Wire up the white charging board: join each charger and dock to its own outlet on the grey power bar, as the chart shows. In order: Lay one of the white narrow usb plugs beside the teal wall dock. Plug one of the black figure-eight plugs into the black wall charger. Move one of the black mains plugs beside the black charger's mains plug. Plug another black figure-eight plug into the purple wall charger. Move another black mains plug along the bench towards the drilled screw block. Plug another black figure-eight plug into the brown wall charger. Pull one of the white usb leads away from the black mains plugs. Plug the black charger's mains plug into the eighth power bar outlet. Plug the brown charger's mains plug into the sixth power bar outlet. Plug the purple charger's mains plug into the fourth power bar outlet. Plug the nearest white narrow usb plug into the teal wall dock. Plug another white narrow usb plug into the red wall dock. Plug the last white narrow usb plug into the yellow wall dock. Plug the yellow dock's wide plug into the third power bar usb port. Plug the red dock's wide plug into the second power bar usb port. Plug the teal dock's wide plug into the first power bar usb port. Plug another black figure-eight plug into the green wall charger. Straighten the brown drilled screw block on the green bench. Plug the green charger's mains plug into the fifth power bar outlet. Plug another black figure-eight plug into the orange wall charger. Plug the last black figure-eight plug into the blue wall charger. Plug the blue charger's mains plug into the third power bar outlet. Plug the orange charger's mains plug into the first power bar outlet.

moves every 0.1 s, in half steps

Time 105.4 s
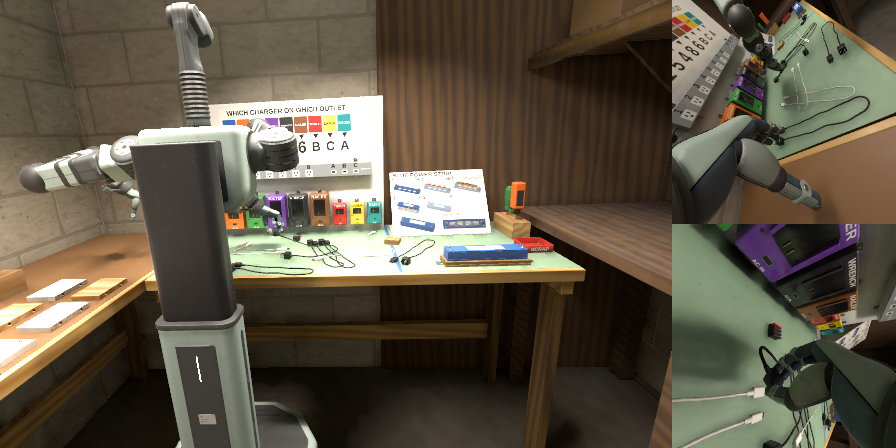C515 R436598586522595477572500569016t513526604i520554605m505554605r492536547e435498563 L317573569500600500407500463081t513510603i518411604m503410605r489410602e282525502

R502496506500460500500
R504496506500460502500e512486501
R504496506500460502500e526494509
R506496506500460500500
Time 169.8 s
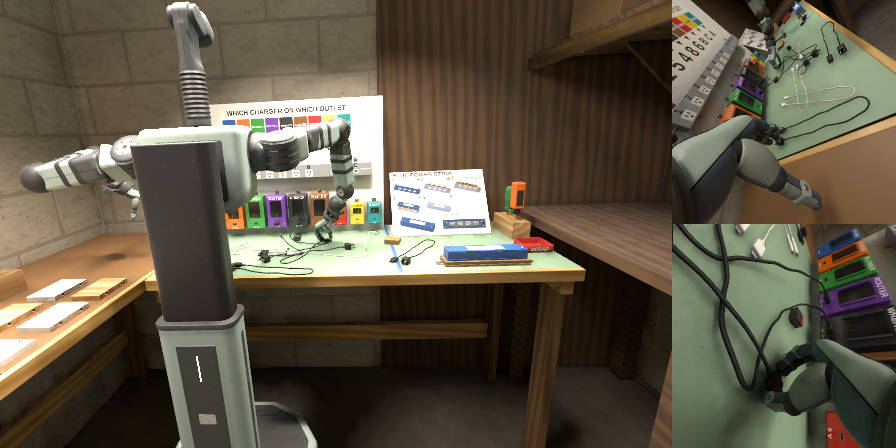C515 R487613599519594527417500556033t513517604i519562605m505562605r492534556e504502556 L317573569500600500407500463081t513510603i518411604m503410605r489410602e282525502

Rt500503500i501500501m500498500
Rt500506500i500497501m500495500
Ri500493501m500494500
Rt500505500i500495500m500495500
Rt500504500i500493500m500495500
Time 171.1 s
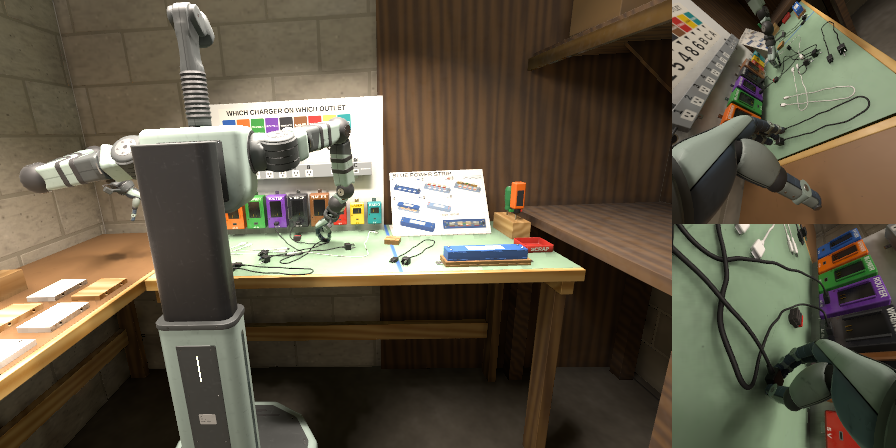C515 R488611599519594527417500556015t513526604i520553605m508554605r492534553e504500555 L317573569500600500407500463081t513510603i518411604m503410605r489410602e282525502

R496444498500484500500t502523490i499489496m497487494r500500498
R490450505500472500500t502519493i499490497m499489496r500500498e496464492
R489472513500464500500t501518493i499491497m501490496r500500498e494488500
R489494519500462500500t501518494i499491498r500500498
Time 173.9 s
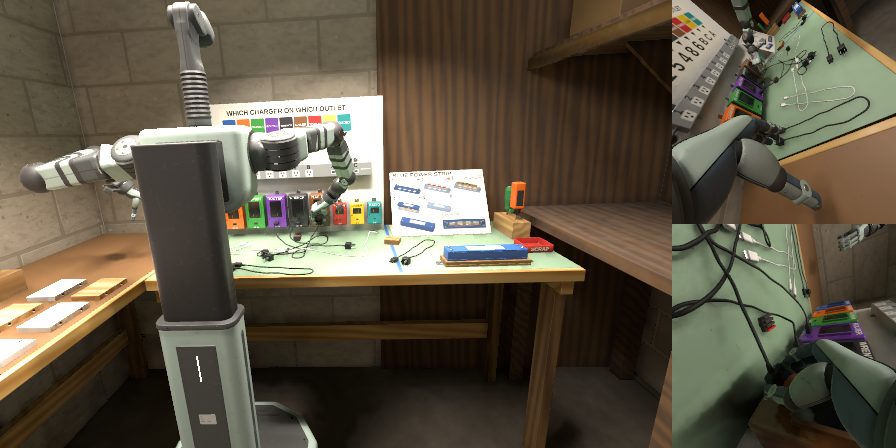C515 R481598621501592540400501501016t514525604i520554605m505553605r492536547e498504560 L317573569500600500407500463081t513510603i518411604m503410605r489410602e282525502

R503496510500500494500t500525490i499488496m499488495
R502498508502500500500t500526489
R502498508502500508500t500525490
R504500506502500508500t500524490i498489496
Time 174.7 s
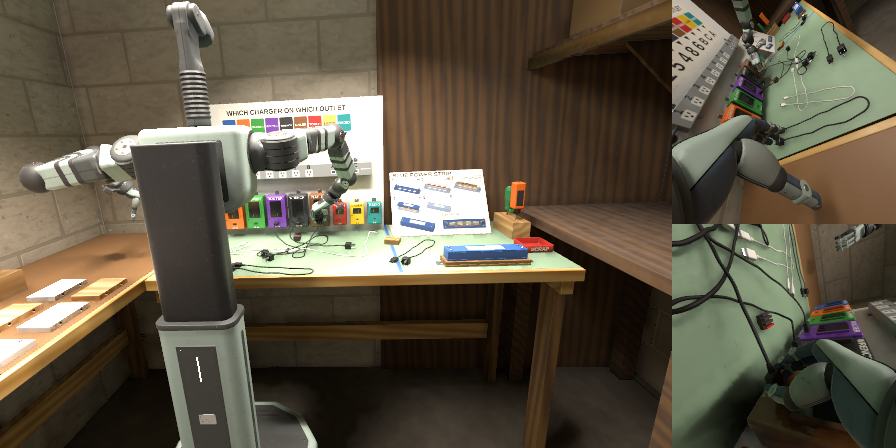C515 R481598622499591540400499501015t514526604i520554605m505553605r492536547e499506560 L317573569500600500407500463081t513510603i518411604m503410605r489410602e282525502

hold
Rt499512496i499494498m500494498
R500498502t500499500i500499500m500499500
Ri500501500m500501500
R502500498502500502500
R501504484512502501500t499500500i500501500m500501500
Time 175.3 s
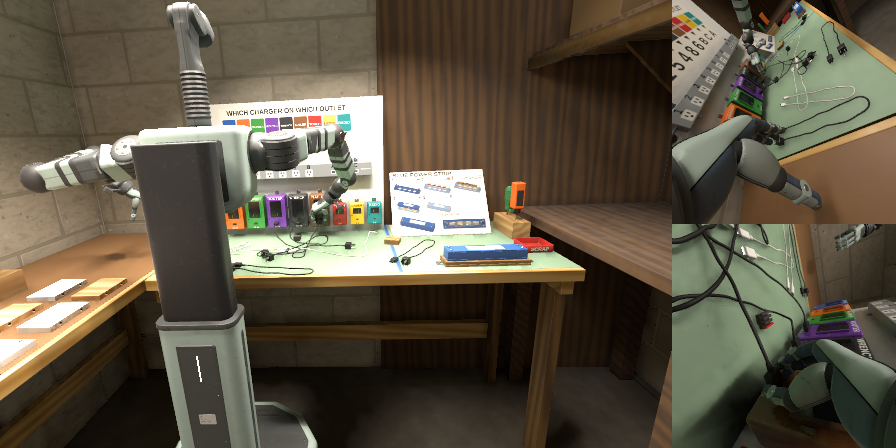C515 R481598622499591541400499501019t515524604i521556605m505555605r492536547e499506560 L317573569500600500407500463081t513510603i518411604m503410605r489410602e282525502

R500506466522504499500i500501500m500501500
R500508456528506497500t500498500i500502500m500502500
R500506458528506497500
R499504474518504499500t500499500i500501500
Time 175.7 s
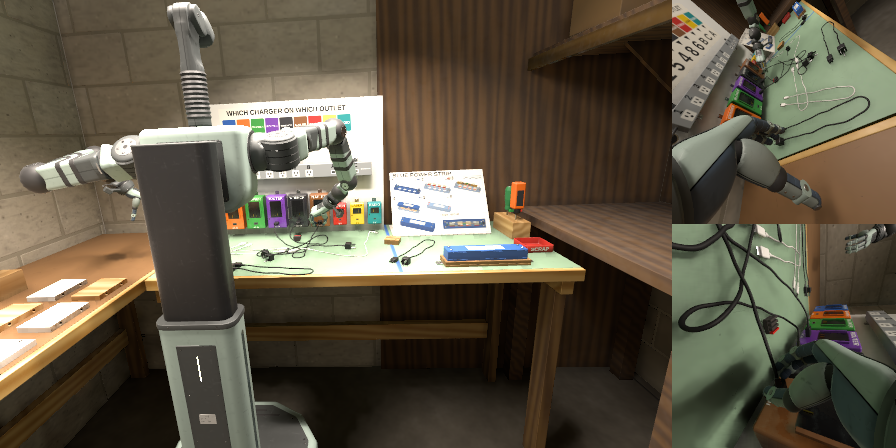C515 R481599616502583556400500504022t514522604i521557605m505557605r492536547e501501558 L317573569500600500407500463081t513510603i518411604m503410605r489410602e282525502

R501502490t500499500r500499503
Rt499499500r500498505
Rr500498506
R500498498t499501500i499498500m501498500r500499506
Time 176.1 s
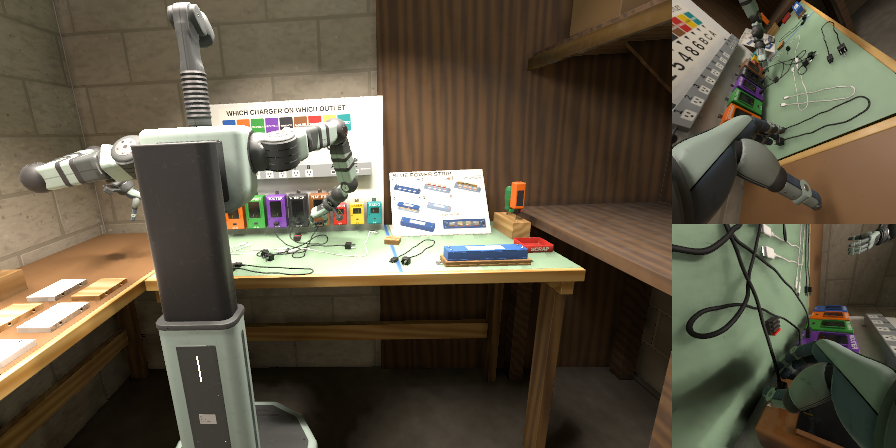C515 R481600615503581559400499505023t514521604i521558605m505557605r492534550e501501557 L317573569500600500407500463081t513510603i518411604m503410605r489410602e282525502

R498498496t499504500i499495500m501495500
R498498494500500498500i500495500
R500498496t500504500i500494500m500495500
Rt500504500i500494500m500495500
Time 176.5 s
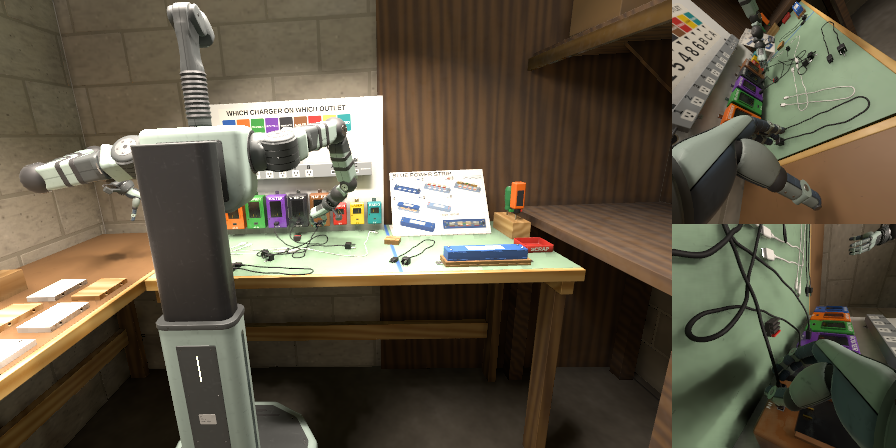C515 R480600614503581559400500505015t513525604i520552606m506552605r492534555e501501558 L317573569500600500407500463081t513510603i518411604m503410605r489410602e282525502

Ri500494500m500495500
R502498500t500504500i500494500m500495500
R502498502t500504500i500494500m500495500
R502496506i500495500m500494500
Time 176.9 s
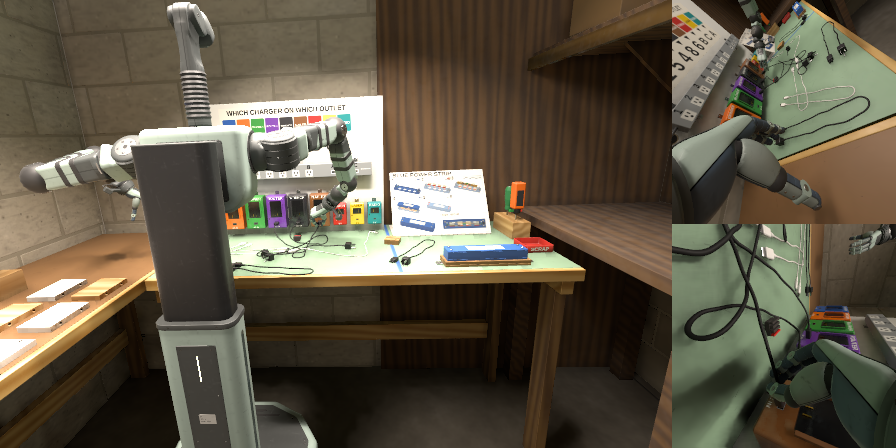C515 R481600615503581558400500505004t513529604i520546606m506547606r492534555e501501558 L317573569500600500407500463081t513510603i518411604m503410605r489410602e282525502

R503496510t500504500i500496499m499500499
R503496514t500509497i498494498m499494497
R501494520t502525489i496487494m498486492r500500498
R501494524t505537478i494481490m497479488
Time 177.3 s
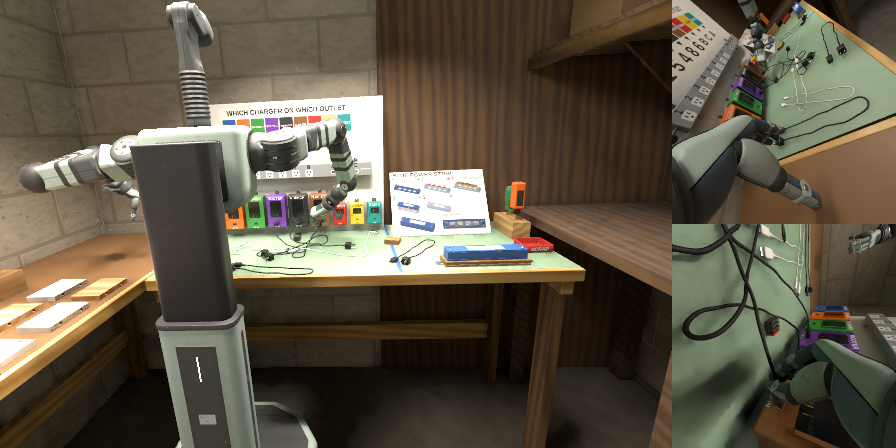C515 R480599615503582558400500505000t513532604i519541605m506546605r492534555e500501558 L317573569500600500407500463081t513510603i518411604m503410605r489410602e282525502

R505496526t506538474i494480488m497478486r500500497
R511498525m498478487
R509498522i494482489r500500498
R505494522r500500498
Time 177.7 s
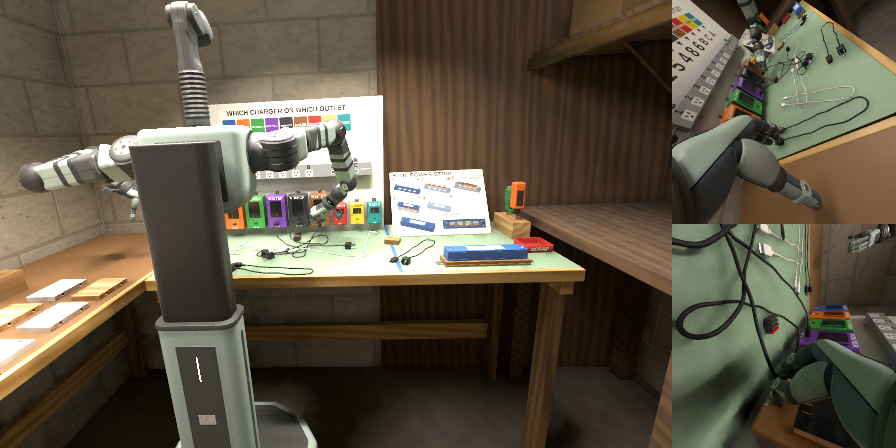C515 R480599617503582557400500504000t514534603i519539604m506546605r492534552e500502558 L317573569500600500407500463081t513510603i518411604m503410605r489410602e282525502

R505496524r500500498
Rr500500498
hold
Rr500501498
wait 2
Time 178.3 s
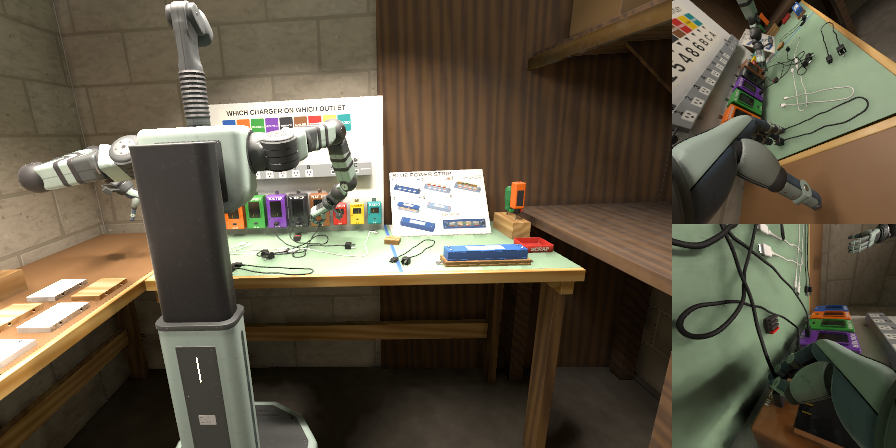C515 R480599617502582557400500504000t514534603i520539604m506546605r492535549e500502558 L317573568500600500407500463081t513510603i518411604m503410605r489410602e282525502

R503498510t504533479i495485492m497481489
R500498500t501516492i499499498m499494496r500499503
R498498498t499492500i500516501m499510499r500498505
R498496496t499483501i502523502m500516500r500499507
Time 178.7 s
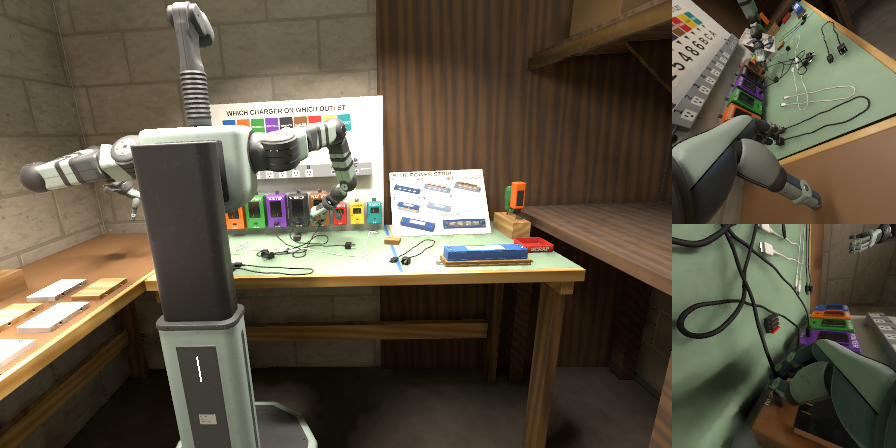C515 R481600617503581558400501505000t514533603i520542604m506547604r492534551e500501558 L317573570500600500407500463081t513510603i518411604m503410605r489410602e282525502

R497484486t499480502i500523501m499517501
R501470474t499485501i500512500m499514501
R510464465t500495500i499503499m499504500
R524462463m500499500
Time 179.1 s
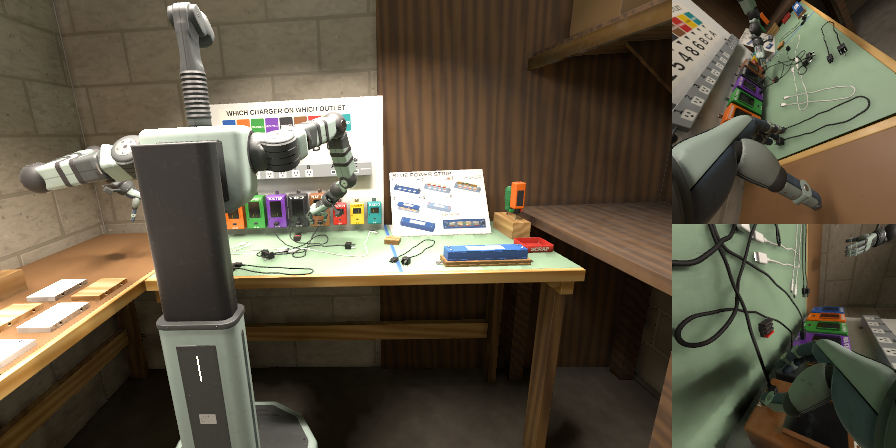C515 R481595613503581559400500505036t513515604i520563605m505565605r492534556e501496556 L317573569500600500407500463081t513510603i518411604m503410605r489410602e282525502

R540470466i500499500e527472473
R547480472t500501500
R533490484
R514496493
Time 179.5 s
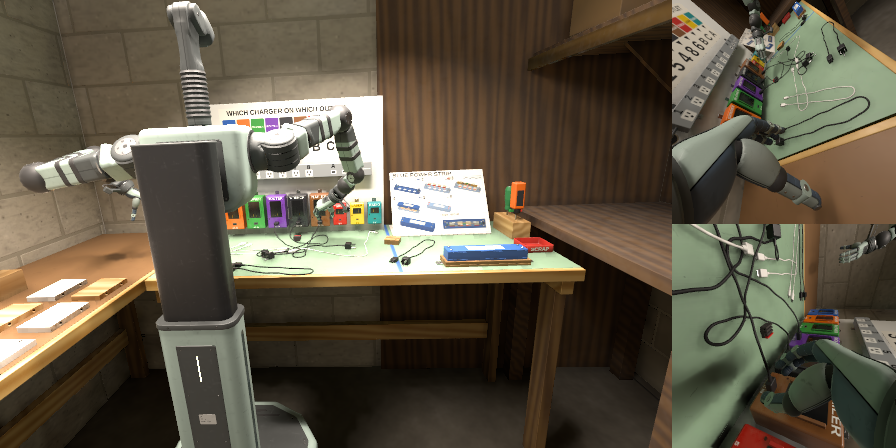C515 R488590607503581559400500505034t513516604i520562605m505562605r492534556e506491551 L317573569500600500407500463081t513510603i518411604m503410605r489410602e282525502

R502498498
hold
hold
hold
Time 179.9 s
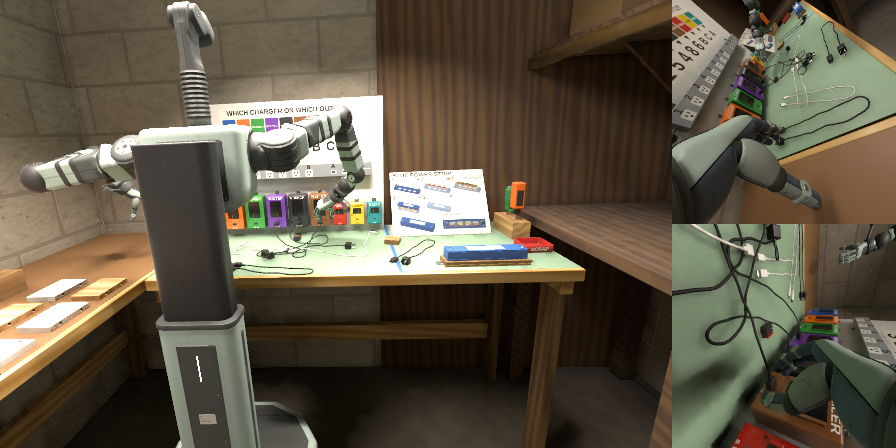C515 R488590607503581559400500505033t513516604i520562605m505562605r492534556e506491551 L317573569500600500407500463081t513510603i518411604m503410605r489410602e282525502

R500502462498494502500t500503500i500497500m500497500
R498508430494488502500t500504500i500495500m500495500
R497514432488478503500t500504500i500495500
R496516458484470503500t499500500i500499500m500501500
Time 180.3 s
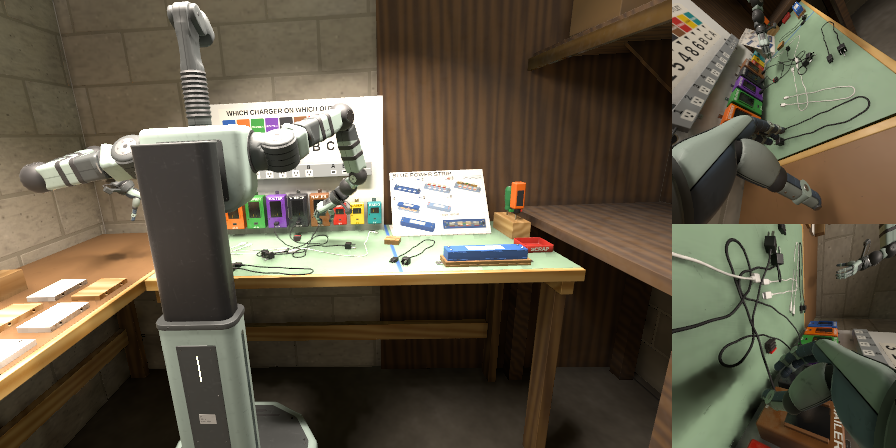C515 R488591598499583556400499499027t513519604i520559605m505559605r492534556e507490550 L317573569500600500407500463081t513510603i518411604m503410605r489410602e282525502

R499520476482466503500t500510498i499495499m500496499r500500499
R499520484482466501500t499500500i500499500m500499500r500501500
R501522480482466499500t500502500i500499500m500499500r500501500
R501518474482466499500t501511498i500494499m500495499r500500499
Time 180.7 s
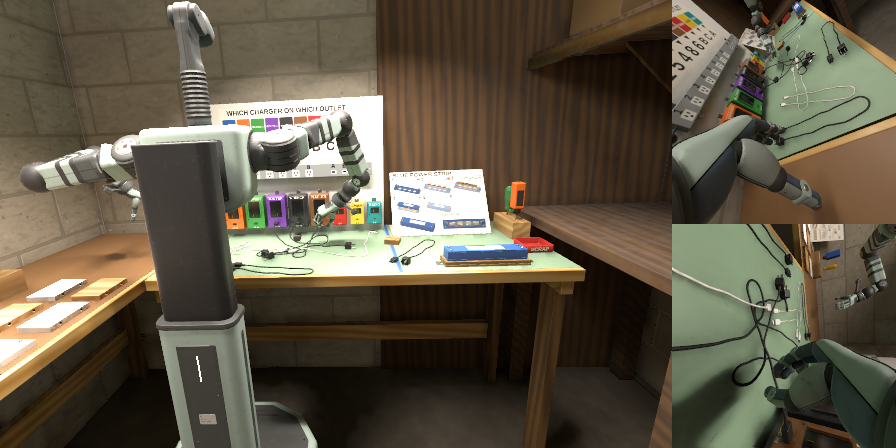C515 R487596592485590542404496473021t512523604i520556605m505557605r492534555e506496553 L317573569500600500407500463081t513510603i518411604m503410605r489410602e282525502

R500518468482466497500t500499500i500501500m500500501r500499500
R500518466484466495500t500498501
R498518464484466493500r500500501
R498516464486466491500m500501500
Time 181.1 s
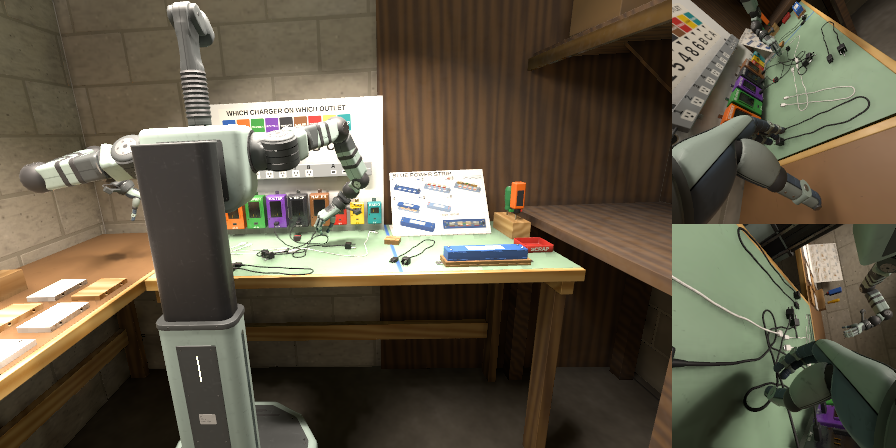C515 R487600585480594526413495451021t513523604i520556605m505556606r492533555e502501557 L317573569500600500407500463081t513510603i518411604m503410605r489410602e282525502

R498514462485466489500t500499500
R498512460485466489500
R498510456487466487500
R498506456489466487500
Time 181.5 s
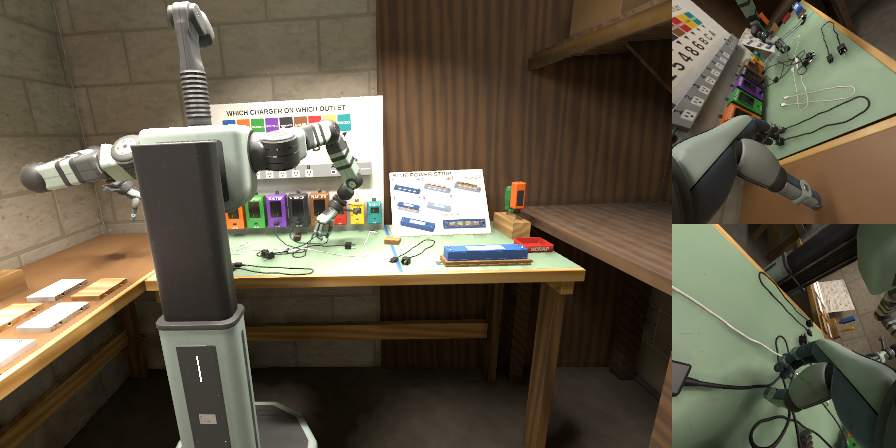C515 R486603577483598511427495431022t512522604i520557605m505557605r492534556e493501562 L317573569500600500407500463081t513510603i518411604m503410605r489410602e282525502

R498498456491466484500
R496496454491466484500
R496500452493466482500
R496510452495468482500
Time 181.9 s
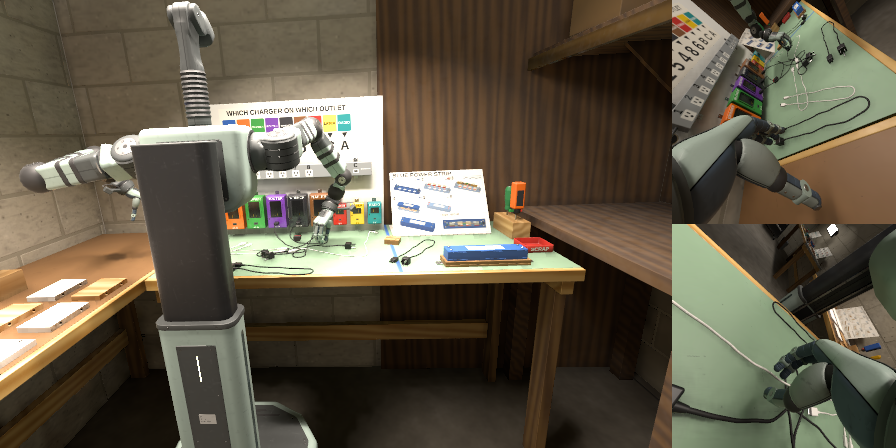C515 R486603568493600502446498416022t512522604i520557605m505557605r492534556e477499567 L317573569500600500407500463081t513510603i518411604m503410605r489410602e282525502

R498528462497476486500
R499544476498484492500
R503544486498492496500
R504534494
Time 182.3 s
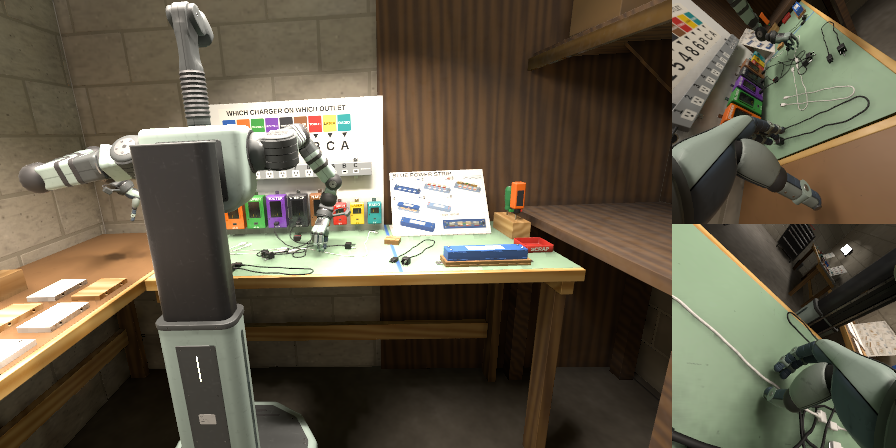C515 R485611562500600500457500410022t512522604i520557605m505557605r492534556e468505569 L317573569500600500407500463081t513510603i518411604m503410605r489410602e282525502

R502518498
R500506498
hold
hold
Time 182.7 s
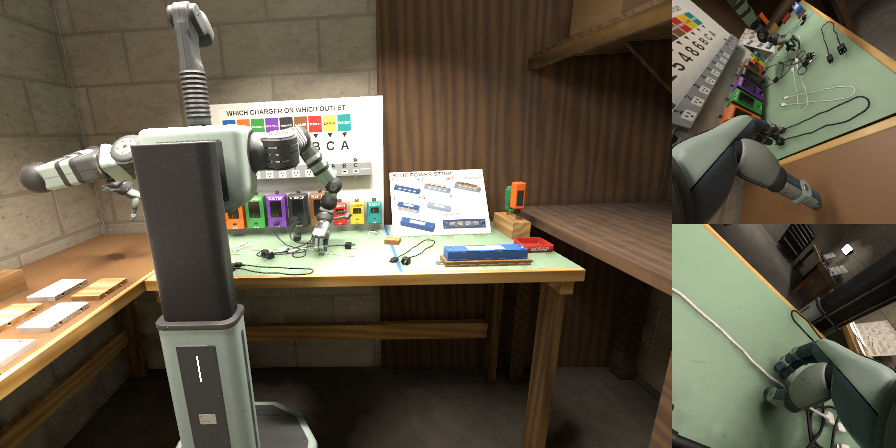C515 R485613562500600500457500410022t513522604i520557605m505557605r492534556e468507569 L317573569500600500407500463081t513510603i518411604m503410605r489410602e282525502

hold
hold
Rt500503500i500497500m500496500
R502502498500498500500t500505500i500496500m500495500
Ri500496500m500495500
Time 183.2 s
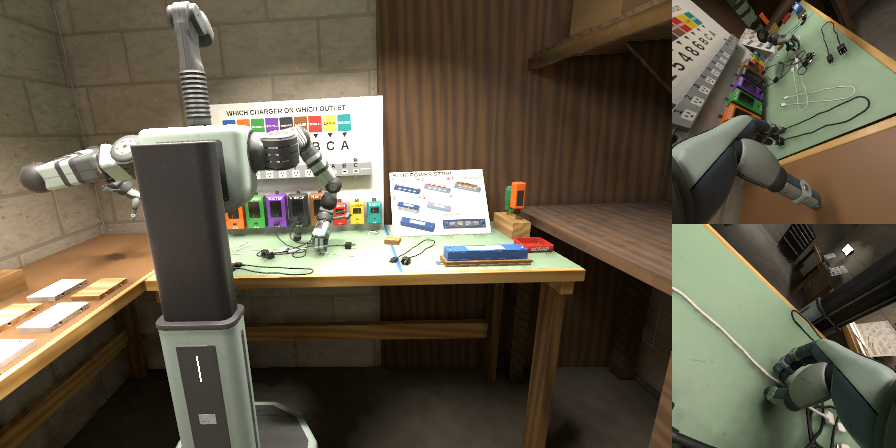C515 R485613562500600500458500409017t513523605i520554605m505553605r492534556e468507569 L317573569500600500407500463081t513510603i518411604m503410605r489410602e282525502

Rt500505500i500496500m500495500
Rt500506500i500496500m500495500
Rt500506500i500496500m500495500
Rt500507499i500495500m500494499
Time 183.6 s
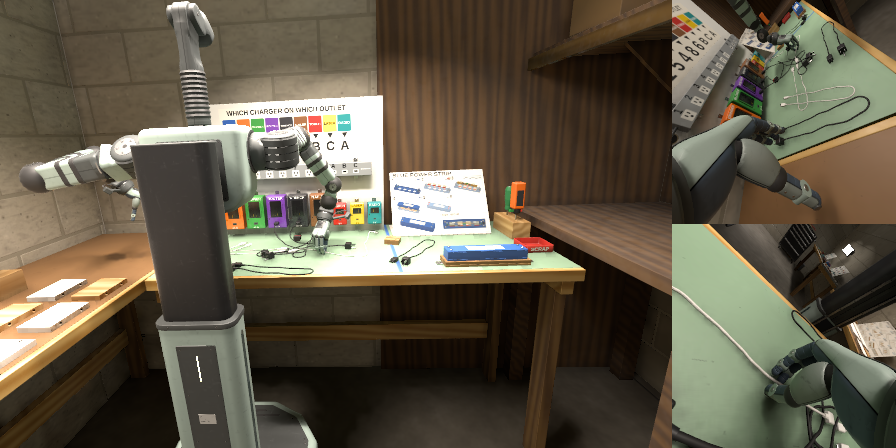C515 R486613562500600500458500409010t513526605i520549605m505547606r492534556e468507570 L317573569500600500407500463081t513510603i518411604m503410605r489410602e282525502

Rt500508499i500495500m500494500
Rt500508499i500495500m500495500
Ri500495500m500495500
Rt500507499i500495499m500494499
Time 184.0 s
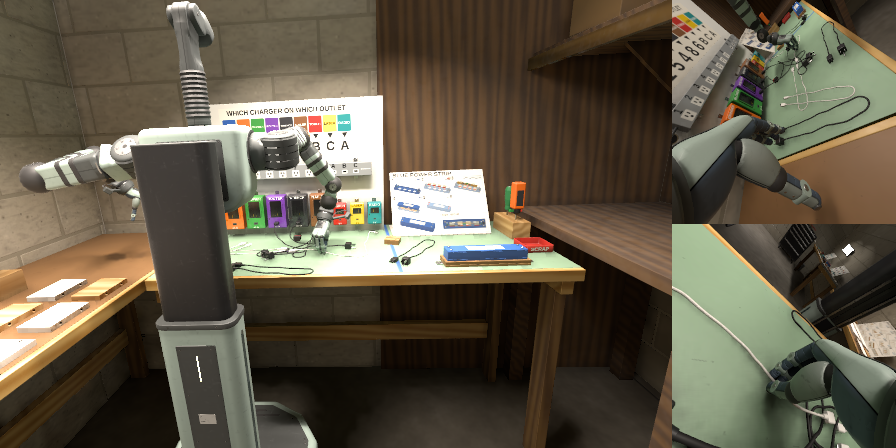C515 R486613562500600500458500409001t513530605i520544606m505542606r492534556e468507570 L317573569500600500407500463081t513510603i518411604m503410605r489410602e282525502

Rt500508499i500494499
Rm500498499
Rt501522492i497491497m498491495r500500499
Rt504537480i494484492m497482489r500500497
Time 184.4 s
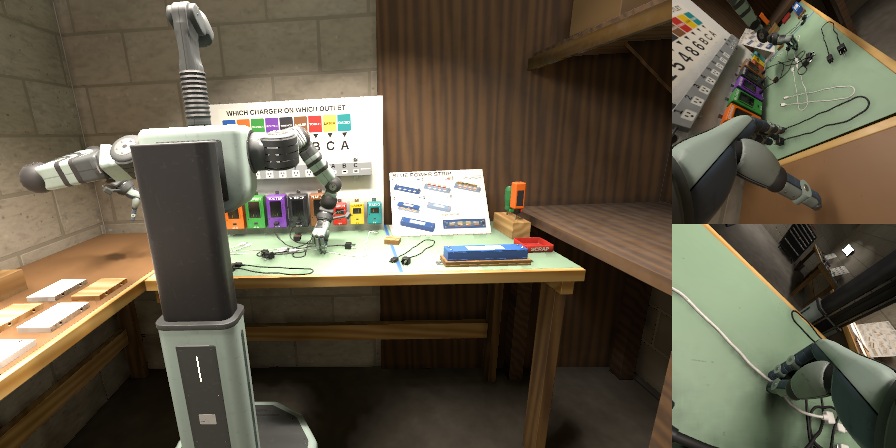C515 R485613562500600500458500409000t513530606i520541605m505541606r492534556e468507570 L317573569500600500407500463081t513510603i518411604m503410605r489410602e282525502

Rt507546469i492479488m497476483
Rm499478484
Rt507541471r500500498
R502500496r500500498
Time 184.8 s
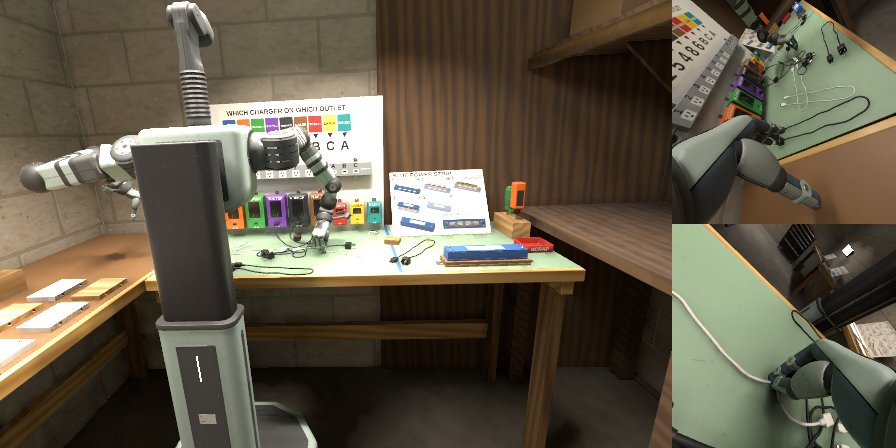C515 R485613562500600500458500409000t513535605i520538604m505538605r492534552e468507570 L317573569500600500407500463081t513510603i518411604m503410605r489410602e282525502

R502496498i493482489r500500498
Rr500500498
R502496498r500500498
Rr500500498
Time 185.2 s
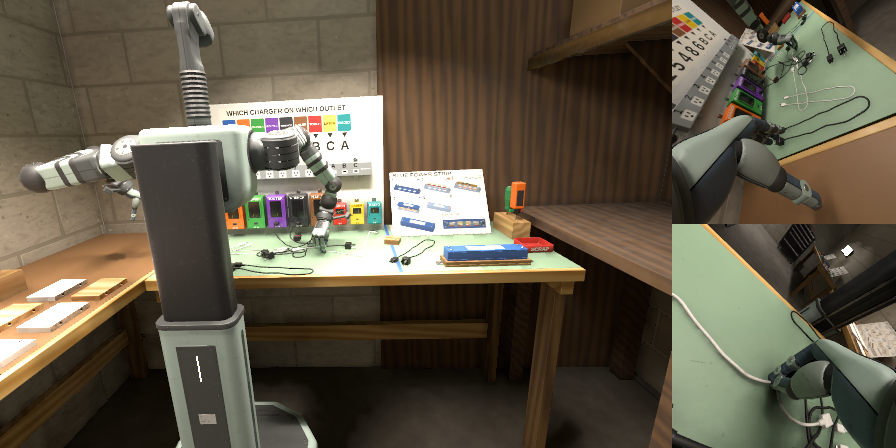C515 R485612562500600500458500409000t513536604i520538604m505538605r492534550e468506569 L317573569500600500407500463081t513510603i518411604m503410605r489410602e282525502

Rr500501498
hold
R508496492
R519486479r500501499
R528480468
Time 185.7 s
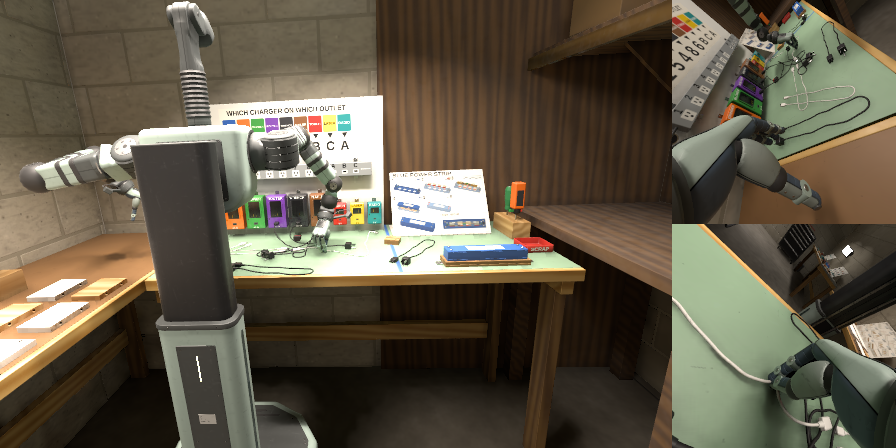C515 R487611560500600500458500409000t513536604i520538604m505538605r492535548e468505569 L317573569500600500407500463081t513510603i518411604m503410605r489410602e282525502

R532478462
R532478462r500501499
R532476464
R530482460
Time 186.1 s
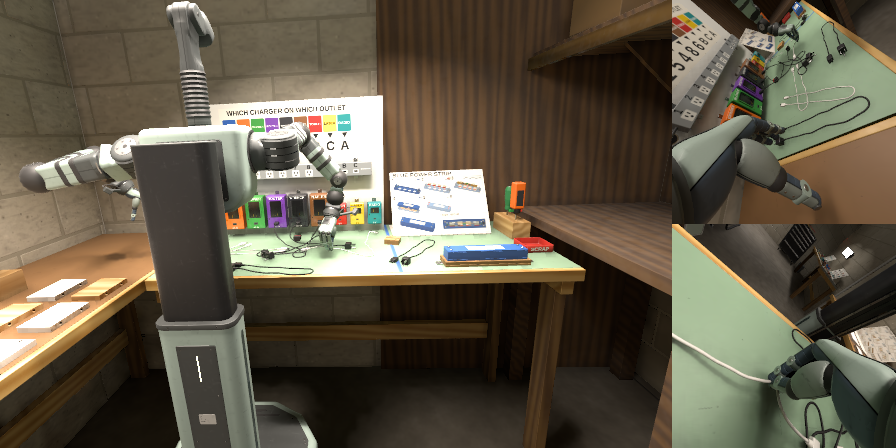C515 R492607554500600500458500409000t513536604i520538604m505538605r492536547e468503569 L317573569500600500407500463081t513510603i518411604m503410605r489410602e282525502

R527490451
R525498445
R523500443
R519500445
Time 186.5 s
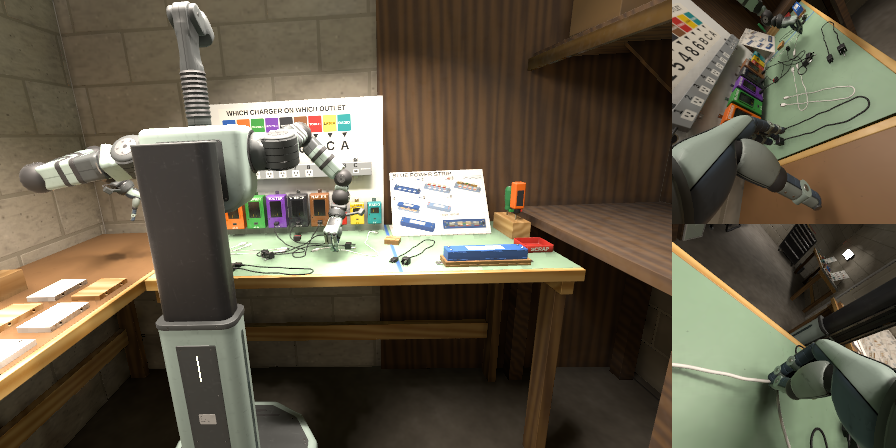C515 R498606543500600500458500409000t513536604i520538604m505538605r492536547e469503569 L317573569500600500407500463081t513510603i518411604m503410605r489410602e282525502

R515500447e500518502
R513500447e478548507
R511500447e458588508
R508500462e460592504
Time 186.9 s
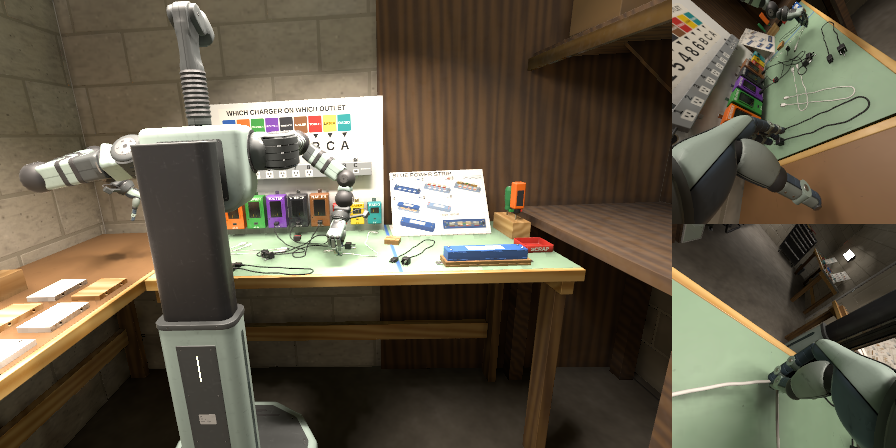C515 R501605532500600500458500409000t513536604i520538604m505538605r492536547e465513570 L317573569500600500407500463081t513510603i518411604m503410605r489410602e282525502

R503500482e482550501
Re496514500
hold
hold
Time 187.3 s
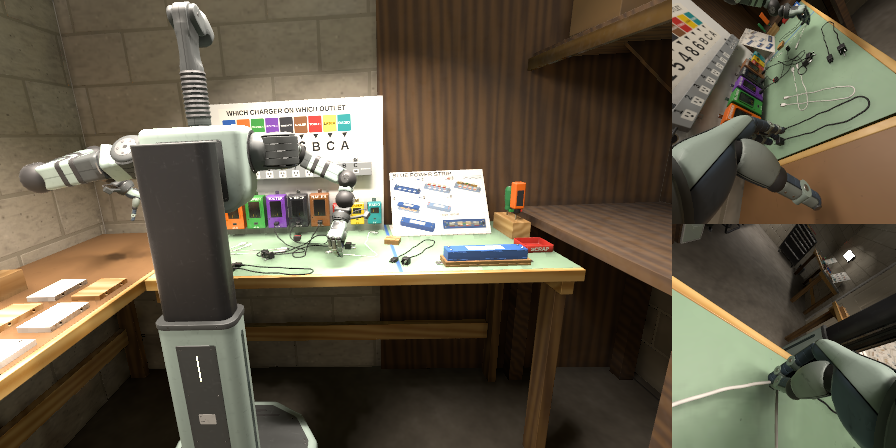C515 R501605530500600500458500409000t513536604i520538604m505538605r492536547e463520570 L317573569500600500407500463081t513510603i518411604m503410605r489410602e282525502

hold
hold
Rt507540473m497481486
Rt504529483i497491495m498489491r500499502
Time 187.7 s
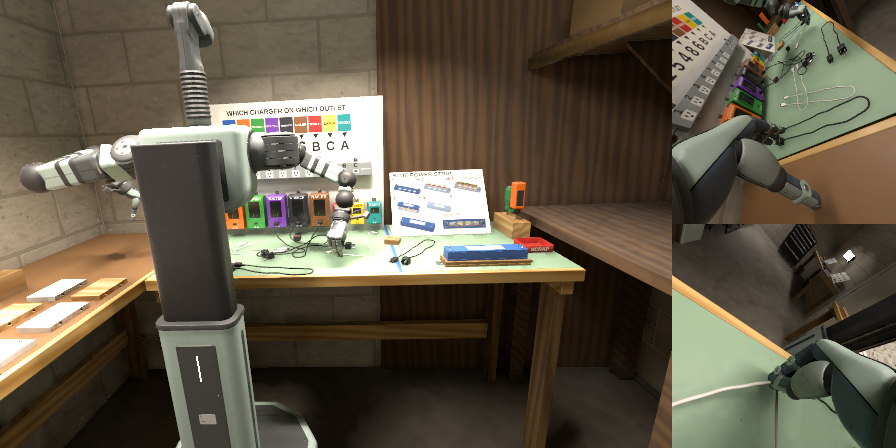C515 R501605530500600500458500409000t513536604i520538604m505538605r492536547e463520570 L317573569500600500407500463081t513510603i518411604m503410605r489410602e282525502

Rt501505496i500505499m500508499r500498505
Rt500487500i501516501m501517500
Rt501483501i503517501m501517501r500498506
Rt500478502i502517500m500519501r500499505
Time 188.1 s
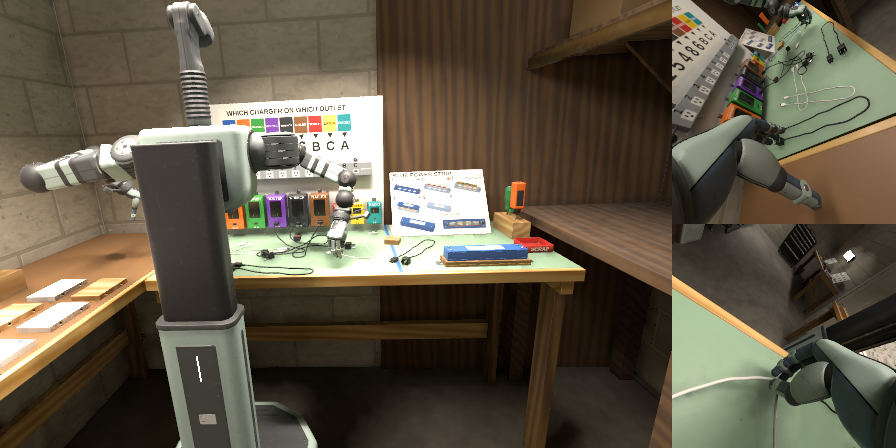C515 R501605530500600500458500409009t513529604i520552605m506551605r492534552e463520570 L317573569500600500407500463081t513510603i518411604m503410605r489410602e282525502

Rt500489501i500508500m500509501
Rt500497500i500502500m499502500
R502498498t500502500i500498500
R502486498i500498500m500498500e488508499
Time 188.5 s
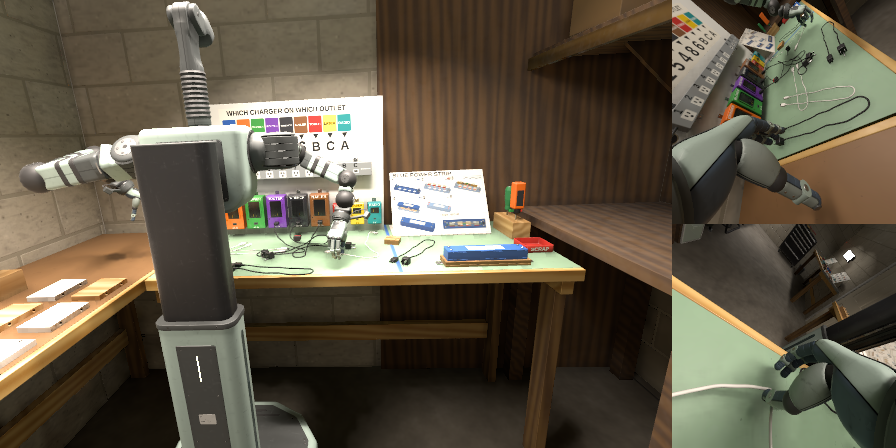C515 R501605530500600500458500409028t513519604i520559605m505559605r492534555e463520570 L317573569500600500407500463081t513510603i518411604m503410605r489410602e282525502

R502470498e476528497
R500458498500502500500e474542495
R500468498e480528495
R500488500
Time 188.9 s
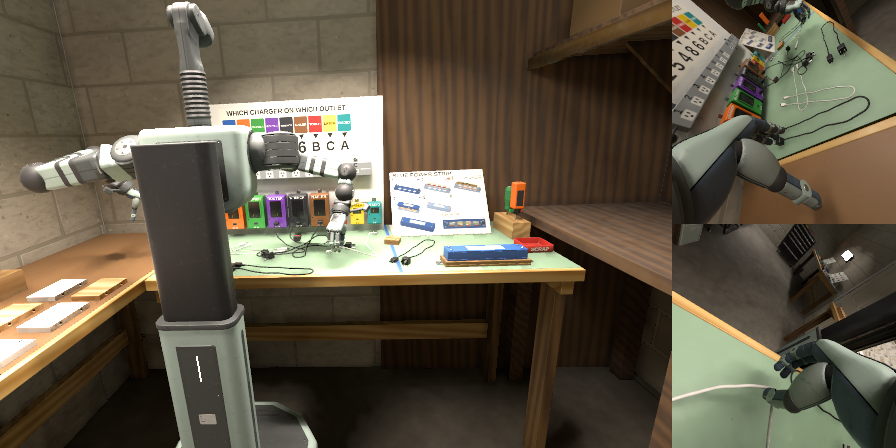C515 R501599530501600500457500410024t513521604i520558605m505558605r492534556e458525569 L317573569500600500407500463081t513510603i518411604m503410605r489410602e282525502

hold
hold
hold
hold
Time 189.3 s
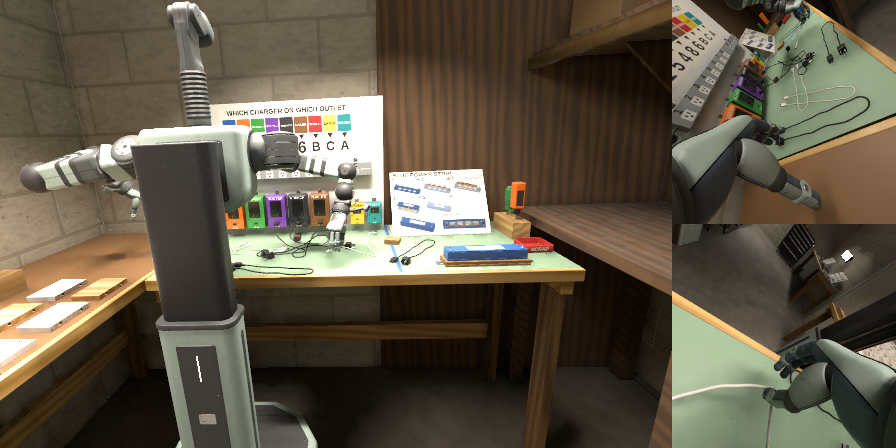C515 R501599530500600499457500410024t513521604i520558605m505558605r492534556e458525569 L317573569500600500407500463081t513510603i518411604m503410605r489410602e282525502

R510510499t500498500i500502500m500502500e512494501
R518522503t500494500i500506500m500506500e526490503
R526532507t500491500i500509500m500509500e536488502
R530534506t500489500i500511500m500511500e540490500
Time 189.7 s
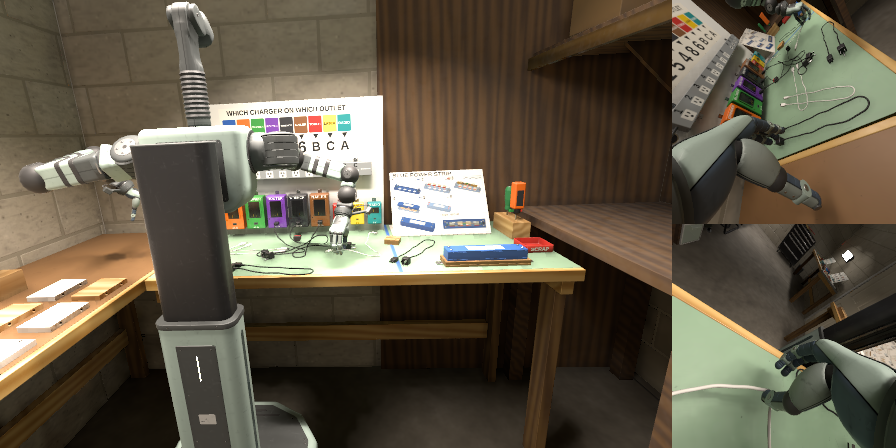C515 R504602531500600499457499410034t513516604i520563605m505563605r492534556e463524569 L317573569500600500407500463081t513510603i518411604m503410605r489410602e282525502

R532532504t500488500i500511500m500511500e540490498
R530528502t500489500i500510500m500510500e542492498
R524522501m500507500e536498498
R522516499
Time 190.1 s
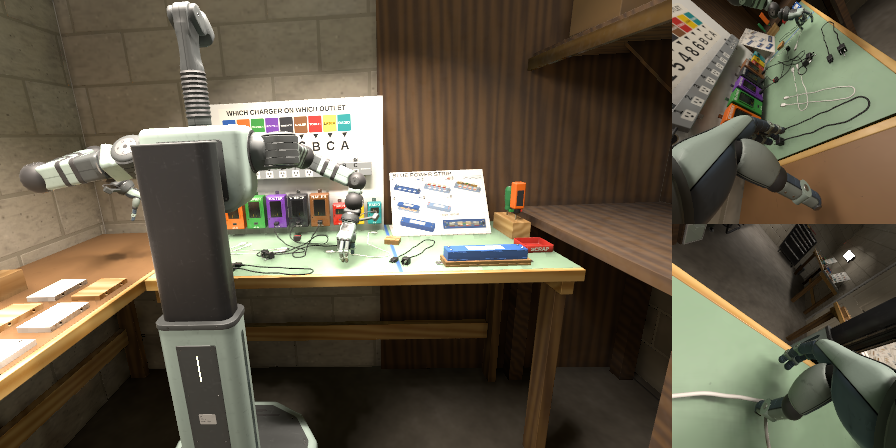C515 R510608532500600499457499410059t513504605i520575605m506575605r492534556e471523569 L317573569500600500407500463081t513510603i518411604m503410605r489410602e282525502

R516508503
R509502510
R503496518
R503490524
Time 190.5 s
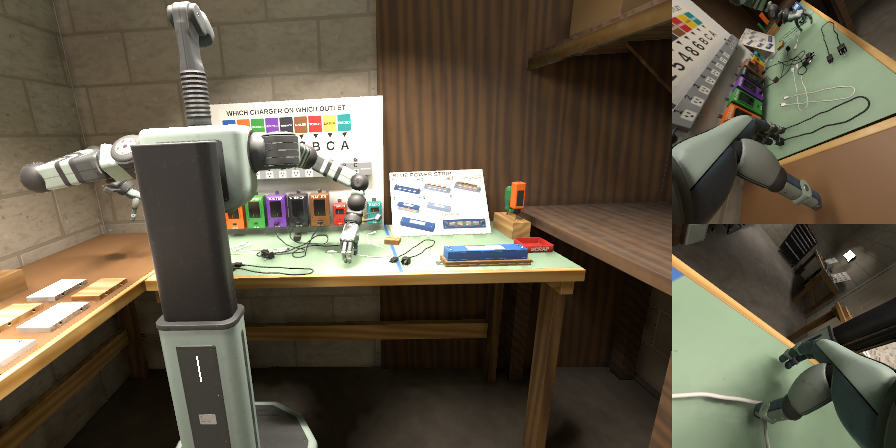C515 R512609534500600499457500410061t513502604i520576605m506577605r492534556e473522569 L317573569500600500407500463081t513510603i518411604m503410605r489410602e282525502

R503480526
R503468522e502464504
R503454522e500448502
R501444522e496444502
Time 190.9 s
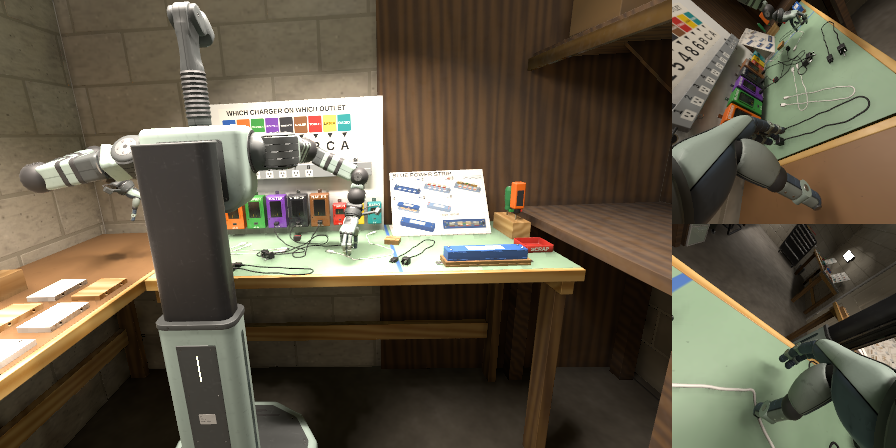C515 R512603540500600500457500410061t513502604i520576605m506577605r492534556e473515569 L317573569500600500407500463081t513510603i518411604m503410605r489410602e282525502

R501440522
R503444524e494448500
R503464516e502466496
Re500484500
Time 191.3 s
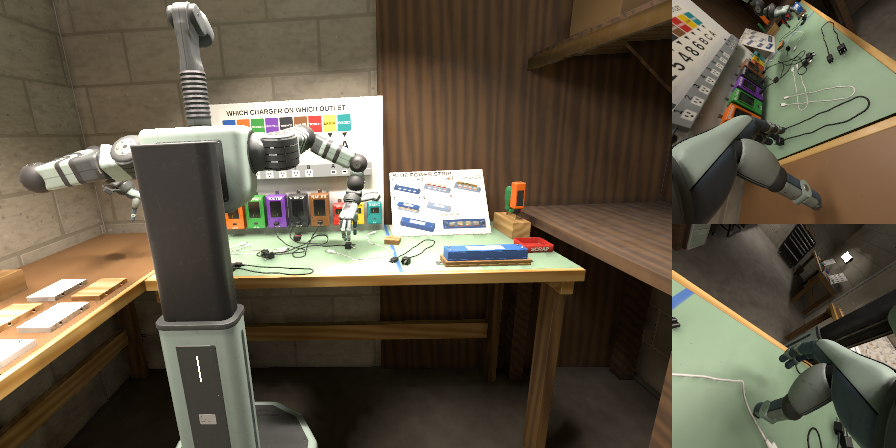C515 R512592544500600500457500410061t513502604i520576605m506577605r492534556e472505569 L317573569500600500407500463081t513510603i518411604m503410605r489410602e282525502

hold
hold
hold
hold
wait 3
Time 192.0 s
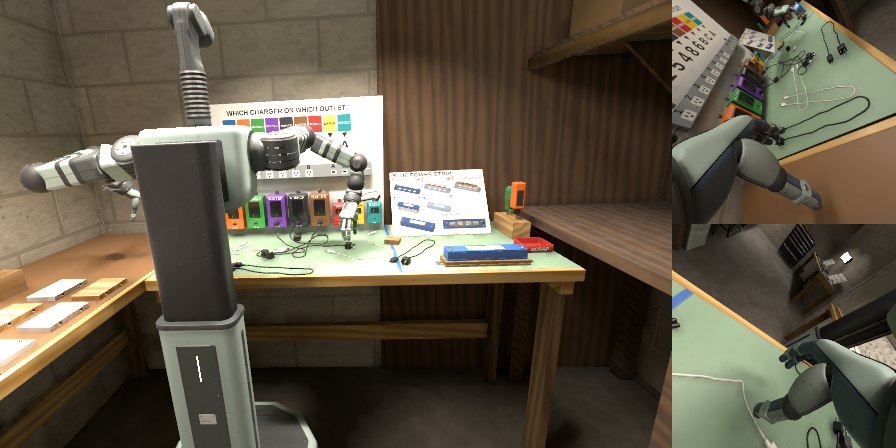C515 R512592544500600500457500410061t513502604i520576605m506577605r492534556e472505569 L317573569500600500407500463081t513510603i518411604m503410605r489410602e282525502

R502500498498512492500
R502500498495524482500
R502498500495528478500
R500498500495530476500
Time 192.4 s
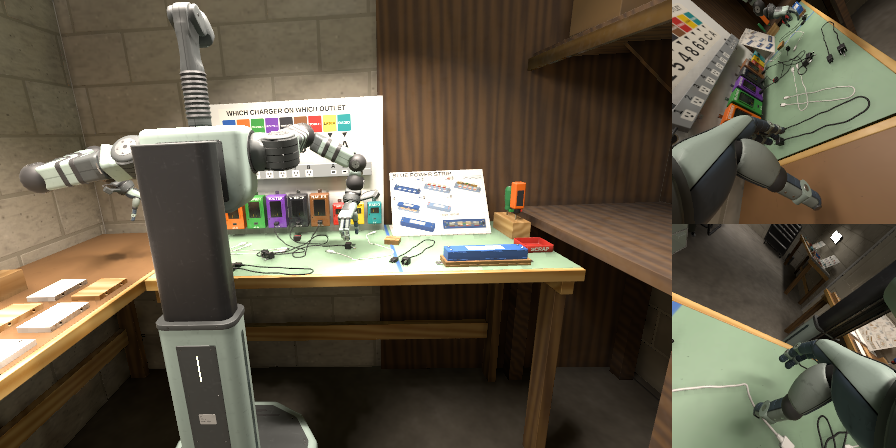C515 R513592545512599496444503417061t513502604i520576605m506577605r492534556e472504569 L317573569500600500407500463081t513510603i518411604m503410605r489410602e282525502

R500498500495530476500
R502500500493530476500
R502500500493530478500
R502500500495530478500
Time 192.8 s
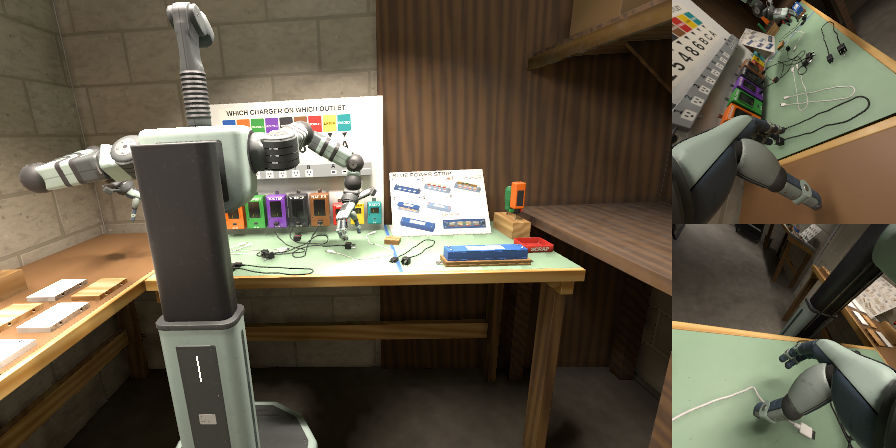C515 R513592545526596487428510431061t513502604i520576605m506577605r492534556e471502569 L317573569500600500407500463081t513510603i518411604m503410605r489410602e282525502

R500498500495530478500
R496498502495530476500
R494500502497530476500
R494500502497530476500
